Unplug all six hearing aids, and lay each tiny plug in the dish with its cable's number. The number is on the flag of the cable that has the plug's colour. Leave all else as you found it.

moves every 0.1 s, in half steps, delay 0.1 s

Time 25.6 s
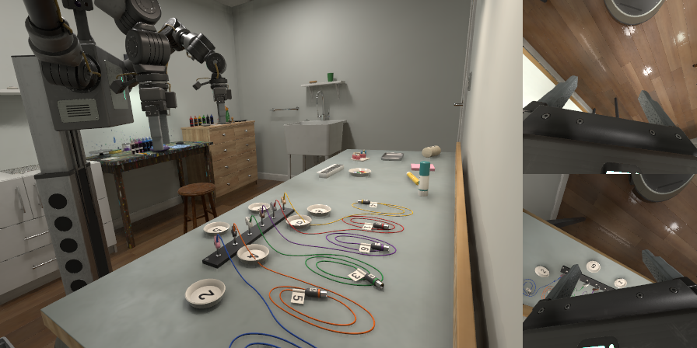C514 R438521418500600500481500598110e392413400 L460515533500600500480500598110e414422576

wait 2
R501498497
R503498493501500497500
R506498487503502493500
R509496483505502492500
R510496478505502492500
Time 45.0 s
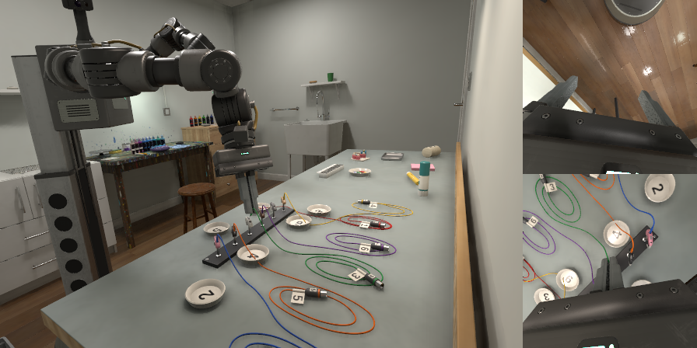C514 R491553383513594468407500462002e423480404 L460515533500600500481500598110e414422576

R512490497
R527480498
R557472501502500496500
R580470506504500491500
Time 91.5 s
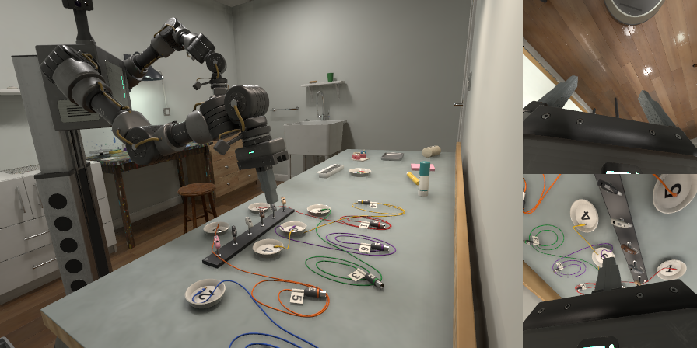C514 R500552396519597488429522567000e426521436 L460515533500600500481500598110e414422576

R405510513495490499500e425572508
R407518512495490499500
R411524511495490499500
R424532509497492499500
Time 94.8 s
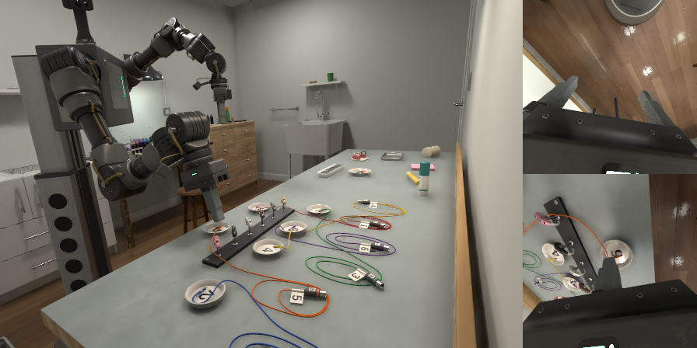C514 R471561399525595484424530558000e398546442 L460515533500600500481500598110e414422576

R510418494492500486540
R512420493492500486540
R513430495494500490540
R511442496496500493527
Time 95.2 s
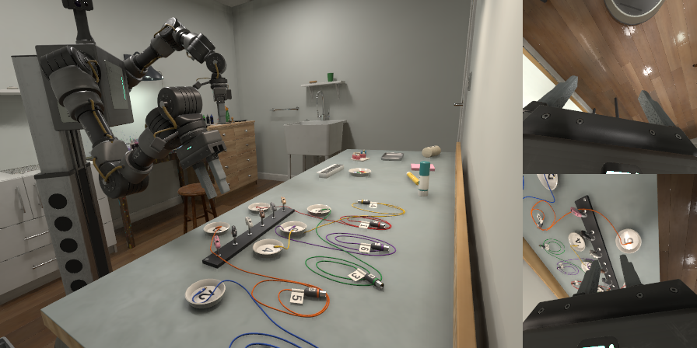C514 R473545398534591478428540556043e401543440 L460515533500600500481500598110e414422576

R507458496
R503476498
R502490499
R502496499
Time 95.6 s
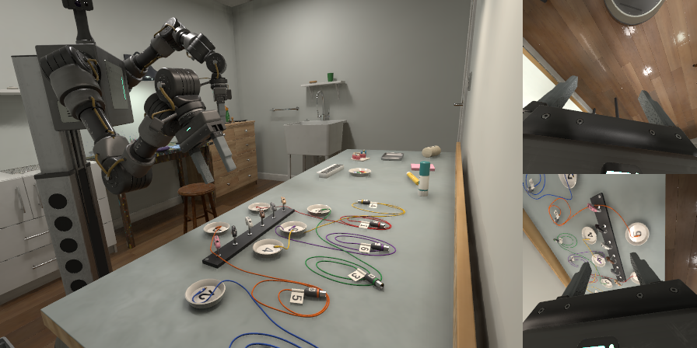C514 R475537397537590477429543555070e405540437 L460515533500600500481500598110e414422576

hold
hold
hold
hold
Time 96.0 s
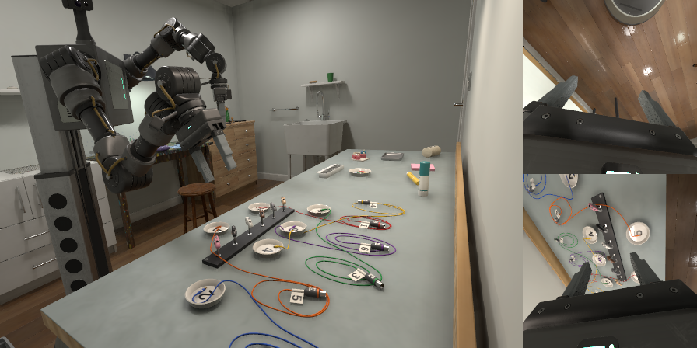C514 R475536397537590477429543555070e405540437 L460515533500600500481500598110e414422576

hold
hold
hold
hold
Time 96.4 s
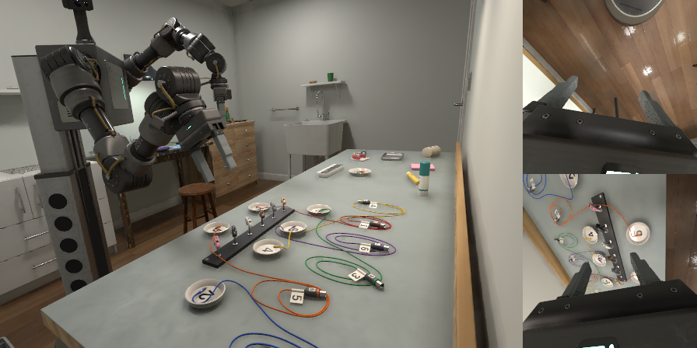C514 R475536397537590477429543555070e405540437 L460515533500600500481500598110e414422576

hold
hold
hold
hold
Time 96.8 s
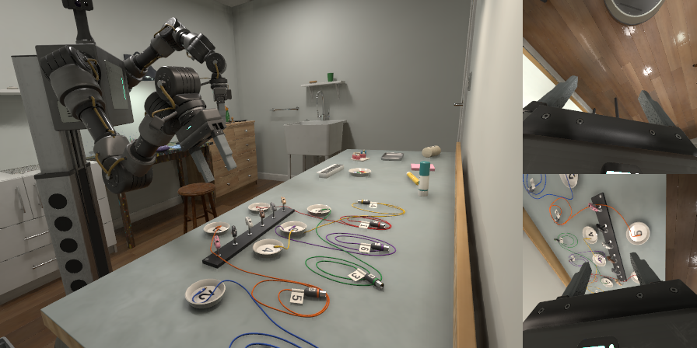C514 R475536397537590477429543555070e405540437 L460515533500600500481500598110e414422576

hold
hold
hold
hold
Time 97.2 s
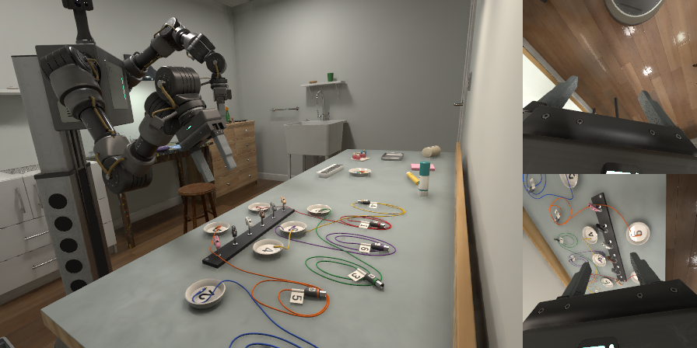C514 R475536397537590477429543555070e405540437 L460515533500600500481500598110e414422576

done
